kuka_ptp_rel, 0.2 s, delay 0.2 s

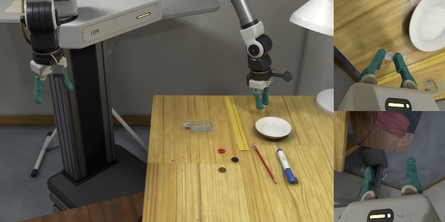R joints 37 19 2 121 -1 39 -34, 346 -378 251, 0 0 -100, 0 -100 0, 72. L joints 6 70 -1 77 3 22 -3, 554 241 43, 17 2 -98, 11 -99 0, 18. Torso joints 722. Camera 1243 -843 814, -61 58 -54, 69 72 -1

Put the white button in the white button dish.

R: PTP_REL {A1 -0.03, A2 0.05, A3 0.00, A4 -0.06, A5 -0.02, A6 0.02, A7 0.04}
L: PTP_REL {A1 -3.34, A2 0.44, A3 -1.15, A4 -4.98, A5 0.26, A6 2.81, A7 2.93}
L: GRIP(13.6)
